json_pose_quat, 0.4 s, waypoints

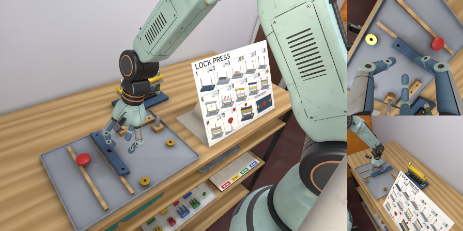R 417 210 89, 1 21 -98, 99 15 4, 47, tips 0 -31 147, 27 16 147, -27 16 147. Base. Camera -29 428 612, 57 -52 -64, -61 -79 9
{"arm": {"position": [0.417, 0.210, 0.089], "rotation": [0.067, -0.648, -0.755, -0.082], "gripper": 0.047, "thumb": [0.000, -0.031, 0.147], "index": [0.027, 0.016, 0.147], "middle": [-0.027, 0.016, 0.147]}, "base": [0.000, 0.000, 0.000]}

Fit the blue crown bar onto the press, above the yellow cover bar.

{"arm": {"position": [0.386, 0.237, 0.069], "rotation": [0.085, -0.692, -0.712, -0.088], "index": [0.027, 0.016, 0.146], "middle": [-0.028, 0.016, 0.147]}}
